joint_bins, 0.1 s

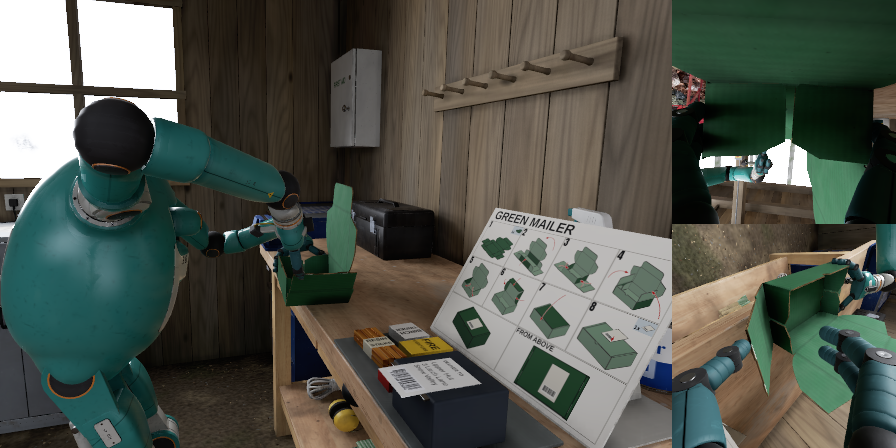R joints 113 107 -109 128 132 -35 -59, 401 -229 149, 30 66 -69, 10 70 70, 71, tips 0 -44 146, 12 44 147, -12 45 147. L joints 45 30 -8 85 95 -91 -155, 487 90 41, -10 -88 -47, 99 -11 -1, 126, tips 0 91 134, 12 -82 141, -12 -83 140. Torso joints 468. Base. Camera 186 -1156 375, 31 94 -16, 95 -31 1

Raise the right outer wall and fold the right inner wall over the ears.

125 128 127 120 137 122 114 146 128 128 128 128 128 128 128 128 128 128 128 128 128 128 128 128 255 128 128 128 128 128 128 128 128 128 128 128 128 128
